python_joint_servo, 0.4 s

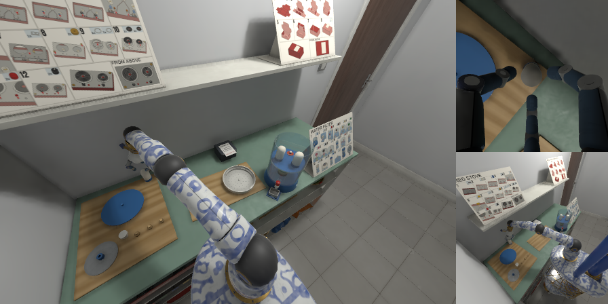R joints -21 66 -11 37 18 62 92, 734 248 984, 24 19 -95, 19 -97 -15, 50, tips 0 -33 147, 28 16 146, -29 16 146. Torso joints 593. Base. Camera 11 110 1622, 63 -36 -69, -50 -87 0
arm.servo_j([-0.373, 1.154, -0.189, 0.640, 0.318, 1.077, 1.607])
arm.gripper.move(0.050)
arm.move_thumb(0.000, -0.033, 0.147)
arm.move_index(0.028, 0.016, 0.146)
arm.move_middle(-0.029, 0.016, 0.146)
torso.move(0.593)
base.move(0.000, 0.000, 0.000)

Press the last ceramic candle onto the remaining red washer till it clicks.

arm.servo_j([-0.374, 1.191, -0.177, 0.714, 0.327, 0.966, 1.580])
